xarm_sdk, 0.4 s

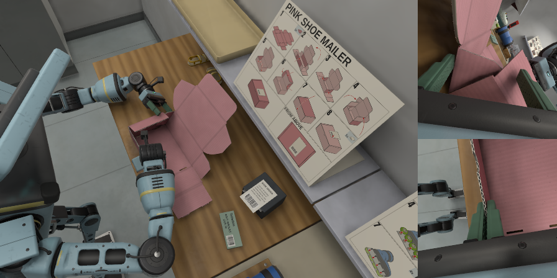R 445 -3 896, -8 43 -90, 99 10 -5, 3. L 594 191 898, 24 -96 -12, -62 -25 75, 95. Base. Camera 422 -605 1905, 24 50 -84, 90 -43 0
right.set_servo_cartesian([444.9, -3.2, 896.1, -177.1, -25.6, 94.4])
right.set_gripper_position(21)
left.set_servo_cartesian([593.7, 191.1, 898.3, 99.3, -40.9, 7.7])
left.set_gripper_position(737)
base.move(0.0, 0.0, 0.0)

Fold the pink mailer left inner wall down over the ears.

right.set_servo_cartesian([444.6, -2.5, 896.1, -176.6, -25.4, 94.8])
right.set_gripper_position(3)
left.set_servo_cartesian([557.3, 176.5, 903.9, 105.1, -52.1, 11.1])
left.set_gripper_position(729)
base.move(-0.1, 0.1, 0.0)
